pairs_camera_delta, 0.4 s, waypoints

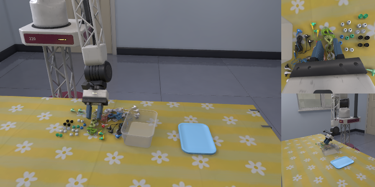R -186 90 892, -4 96 -29, -100 -4 3, 30. Camera 558, 2 -87 -49

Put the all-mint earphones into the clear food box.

position x=+0 y=+7 z=+2 rotation rx=-0.1 ry=-0.1 rz=+0.0 grip=-30
